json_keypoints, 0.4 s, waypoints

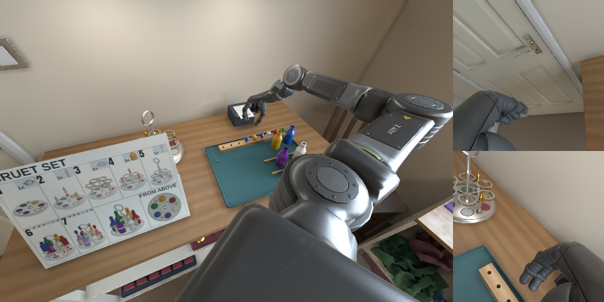R 294 -593 176, 2 28 -96, 100 -8 0, 32, tips 15 23 125, 23 71 125, 7 71 126, -10 40 66, -22 39 59. L 565 210 459, 0 0 -100, -100 0 0, 96, tips 15 12 123, 21 -106 124, 4 -106 125, -13 -107 122, -28 -104 102. Base. Head -54 46. Camera 50 -67 605, 39 -56 -73, -81 -59 2
{"right": {"points": [292.1, -627.0, 291.1, 268.1, -591.0, 176.1, 320.5, -595.0, 175.9], "thumb": [15.3, 23.2, 124.7], "index": [23.5, 70.7, 125.3], "middle": [6.7, 70.6, 125.7], "ring": [-10.0, 39.8, 65.6], "little": [-21.6, 39.1, 59.2]}, "left": {"points": [565.9, 209.8, 579.0, 507.4, 209.8, 459.2, 623.4, 209.7, 458.8], "thumb": [15.1, 12.0, 123.1], "index": [21.1, -105.6, 124.2], "middle": [4.0, -106.2, 125.3], "ring": [-12.5, -106.9, 121.5], "little": [-28.1, -104.4, 102.2]}, "base": [0.0, 0.0, 0.000], "head": [-0.943, 0.807]}

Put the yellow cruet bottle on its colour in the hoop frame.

{"right": {"points": [189.2, -722.1, 246.4, 163.3, -680.8, 133.6, 215.8, -681.1, 133.7], "thumb": [15.2, 23.3, 124.7], "index": [23.5, 70.6, 125.3], "middle": [6.7, 70.6, 125.8], "ring": [-10.1, 40.0, 65.6], "little": [-21.0, 39.3, 58.5]}, "left": {"points": [565.4, 209.6, 579.0, 506.9, 209.5, 459.3, 622.9, 209.4, 458.8]}, "base": [0.0, 0.1, 0.000]}
